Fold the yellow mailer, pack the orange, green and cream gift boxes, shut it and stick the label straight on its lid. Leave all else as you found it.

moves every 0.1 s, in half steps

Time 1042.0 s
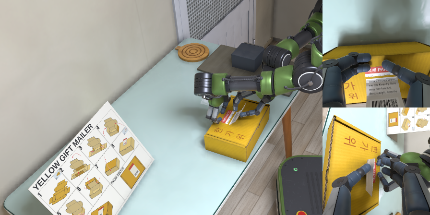C540 R538740514421560490439424523022t500480646i512519646m488519646e636687581 L521757527503600505564494577020t500519630i512482630m488482630e587681484

Lt500500501
hold
L510518497
L504516502
L496516504
L487516511m500500504
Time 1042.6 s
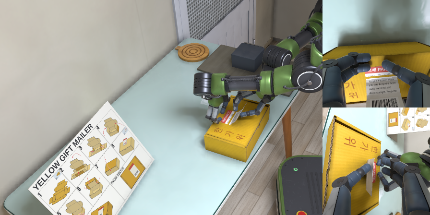C540 R538740514421560490440424523022t500480646i512519646m488519646e636687581 L521757527504600505564494577020t500519630i512482630m488482631e586681484

L477516516m500500504
L470516523
L464516526i500501500
L462516528i500502499m500496505
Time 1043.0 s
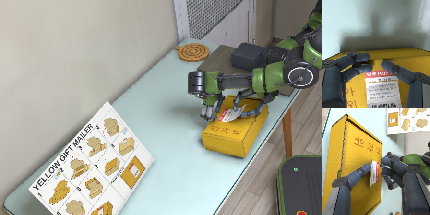C540 R538740514421560490440424523022t500480646i512519646m488519646e636687581 L515757530504600505564494577018t500518629i512480632m488487629e580678487

L462516526t500502502i500503499m500494506
L466514525i500502499m500492506
L470510521t500502501m500491506
L475506516t500500499m500490505
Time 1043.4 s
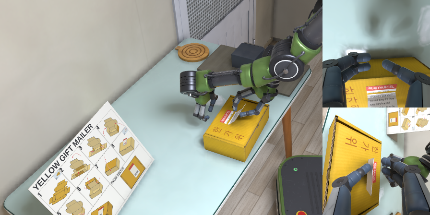C540 R538740515421560490439424523022t500480646i512519646m488519646e636687581 L509759535505600504564493577022t500520631i512482631m488480634e571673491

L483500512m500498499
L491498507m500502497
Lm500503497
Lm500502498
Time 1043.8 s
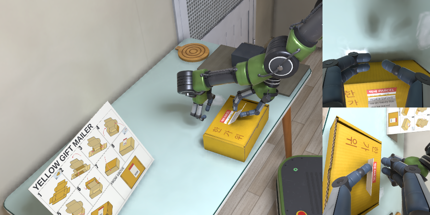C540 R538740514421560490439424523022t500480646i512519646m488519646e636687581 L507759536504600505564493577021t500519630i512482631m488481632e568670492

L502498500
Lm500501499
hold
hold
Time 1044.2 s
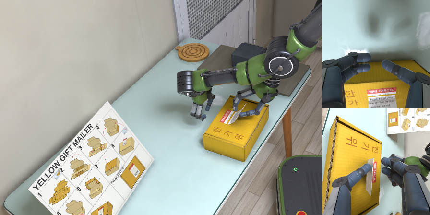C540 R538740514421560490439424523022t500480646i512519646m488519646e636687581 L507759536504600505564493577020t500519630i512482631m488482631e568670492

R514500497 L504480500
R527502493 L504460500
R543504492 L502444500
R554504493 L504442500
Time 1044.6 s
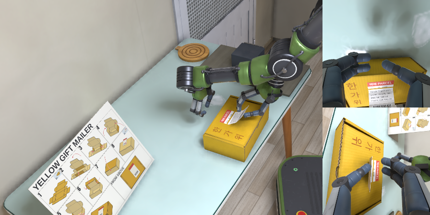C540 R543740513421560490439424523022t500480646i512519646m488519646e638687583 L507752536504600505564493577020t500519630i512482631m488482631e571672491

R558502492 L511450493
R558500494 L523458488
R556498497 L532472479
R552494501 L538482476
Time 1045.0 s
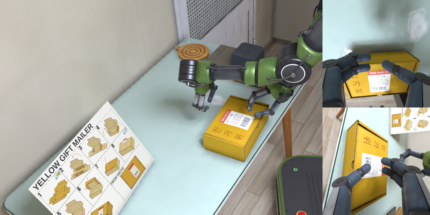C540 R552740513421560490440424523022t500480646i512519646m488519646e641687587 L511746533504600505564493577020t500519630i512482631m488482631e576676489

R536496503 L530492481
hold
R506500499 L506498497
hold
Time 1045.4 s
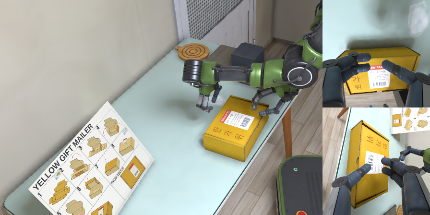C540 R556740513421560490440424523022t500480646i512519646m488519646e643687590 L513745532504600505564493577020t500519630i512482631m488482631e580678487

hold
R521494528t500496500i500504500m500504500 L525500490498496500500
R538488557 L550500479496492502500
R548484582t500493500i500508500m500508500 L570502471496490504500
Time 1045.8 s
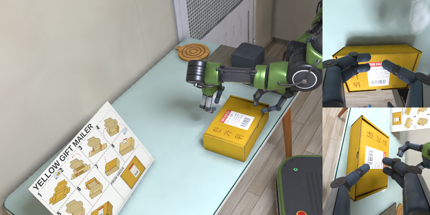C540 R559739518421560490439424523028t500477646i512522646m488522646e646686593 L518745529504600504562495579020t500519630i512482631m488482631e584680486

R545482590t500497500i500504500m500504500 L574500471494488505500
R535482595t500492500i500508500m500508500 L574502471494488505500
R523482596t500496500i500503500m500503500 L571504469494488503500
R513480597t500491500i500509500m500509500 L569506467496490502500
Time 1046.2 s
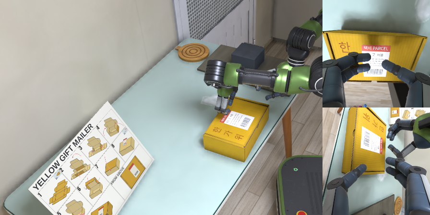C540 R564736535421560489439424523041t500470646i512528647m488528646e658682604 L530746524501600501556499583020t500519630i512482631m488482631e599685480

R509478598t500497500i500503500m500503500 L569508463496494502500
R509478598t500491500i500510500m500510500 L567512461498496502500
R511478597t500497500i500503500m500504500 L565520462
R511478597t500490500i500511500m500511500 L553534467
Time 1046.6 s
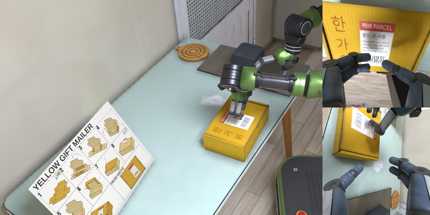C540 R565733550421560489439424523055t500464646i512535647m488535647e673678604 L540748519500600500554500584020t500519630i512482631m488482631e612687476

R509478594 L538546476
R506484566 L523546486
L509538493
L502528498
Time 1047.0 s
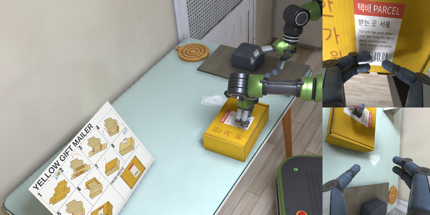C540 R567730562421560489439424523069t500457646i512543647m488543646e683674595 L545756516500600500554500584020t500519630i512482631m488482631e616687474

L500524500
L500516500
L500510500
L492508503
